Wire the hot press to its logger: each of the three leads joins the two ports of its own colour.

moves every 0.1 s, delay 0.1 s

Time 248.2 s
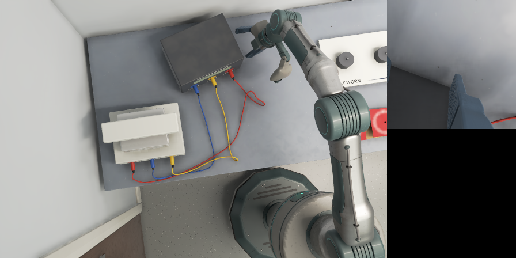C584 R545843360469595494545509411079e586734285

hold
R499500499
hold
hold
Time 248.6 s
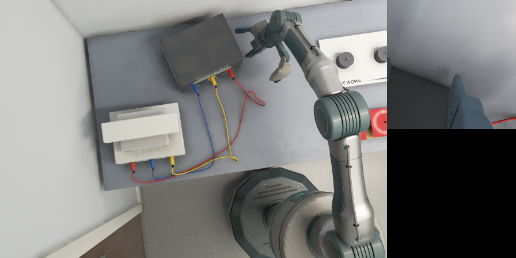C584 R545844360469595494544509411079e586734285

hold
R493498496
R486498493500499500500
R481497492
R483496493
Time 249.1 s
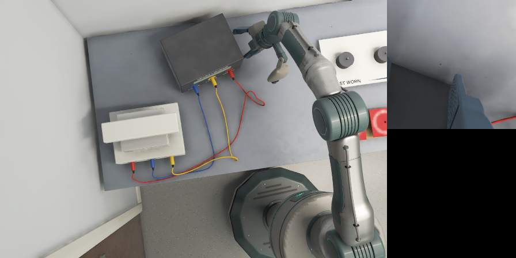C584 R541844359469595493545509411079e584734284

R485494495
R483493494
R479492494
R475491493
